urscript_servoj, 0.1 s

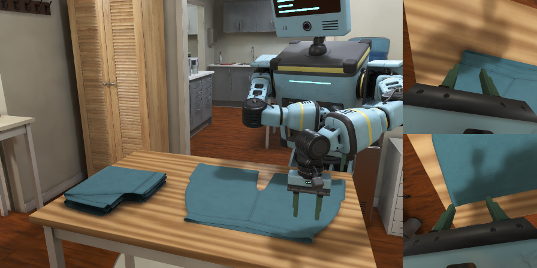R joints 92 -15 -99 106 75 -91 103, 194 131 73, -5 -2 -100, 33 -94 1, 70. L joints 109 23 -106 62 -84 74 -122, 616 195 79, 0 0 -100, 33 -94 0, 47. Torso joints 452. Base. Camera 1427 471 551, -75 -61 -28, -63 78 -1
servoj([1.6119, -0.2564, -1.7291, 1.8563, 1.3051, -1.5851, 1.7953]) # right
rq_move(92) # right
servoj([1.8967, 0.4024, -1.8456, 1.0876, -1.4734, 1.2963, -2.1233]) # left
rq_move(146) # left
set_torso([0.452])
set_base([0.000, 0.000, 0.0000])

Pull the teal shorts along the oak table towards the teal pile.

servoj([1.5842, -0.2893, -1.7492, 1.8319, 1.2677, -1.5841, 1.8080]) # right
rq_move(94) # right
servoj([1.8796, 0.3894, -1.8470, 1.0639, -1.4783, 1.2836, -2.1319]) # left
set_base([0.000, 0.000, 0.0002])
